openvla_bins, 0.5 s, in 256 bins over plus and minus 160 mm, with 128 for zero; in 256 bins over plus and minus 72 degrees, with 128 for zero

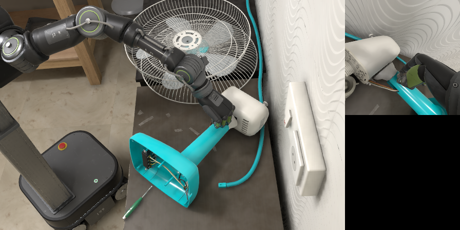R 152 15 1226, 4 60 80, 84 42 -36, 4, tips 14 36 113, 19 61 112, 7 50 67, -12 46 61, -26 44 56. Camera 1102, -13 -60 -79

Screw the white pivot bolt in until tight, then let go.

125 128 129 148 205 176 0 129 129 128 128 128 128 128 128 126 128 128 125 128 128 126
